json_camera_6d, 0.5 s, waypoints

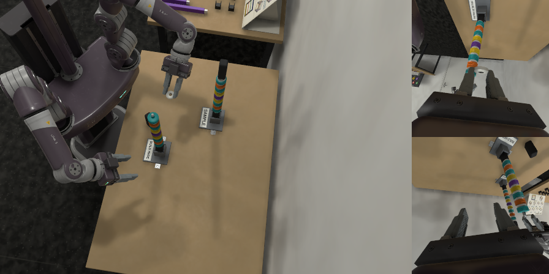R -254 102 1229, 62 2 78, -39 -86 33, 60. L -127 -160 1330, -28 87 41, 93 34 -10, 29. Base. Camera 1568, 4 -38 -93
{"right": {"position": [-0.254, 0.102, 1.229], "rotation": [-0.680, 0.513, 0.524, -0.392, -0.858, 0.332], "gripper": 0.060}, "left": {"position": [-0.127, -0.160, 1.330], "rotation": [0.224, -0.352, 0.909, 0.934, 0.342, -0.098], "gripper": 0.029}, "base": [0.000, 0.000, 0.000]}

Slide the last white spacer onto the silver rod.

{"right": {"position": [-0.254, 0.102, 1.229], "rotation": [-0.679, 0.513, 0.525, -0.392, -0.858, 0.331], "gripper": 0.060}, "left": {"position": [-0.180, -0.100, 1.267], "rotation": [0.321, -0.300, 0.898, 0.868, 0.472, -0.153], "gripper": 0.020}, "base": [0.000, 0.000, 0.000]}
